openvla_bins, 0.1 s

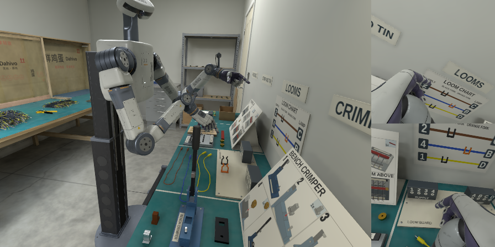R 124 34 1094, 18 73 66, 89 17 -43, 72, tips 15 -12 123, 15 106 124, 6 43 75, -10 40 66, -21 39 59. L 294 -230 1087, 13 62 -77, -99 1 -16, 72, tips 15 12 123, 15 -105 124, 6 -44 74, -10 -40 66, -21 -39 60. Base. Camera 1333, 4 -95 -31

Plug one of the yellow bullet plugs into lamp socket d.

128 129 128 128 128 128 176 128 133 129 128 123 129 128 128 128 128 128 128 128 128 128 128 129 128 133 132 125 173 128 123 129 128 135 127 128 128 128 128 128 128 128 128 128 128 128 128
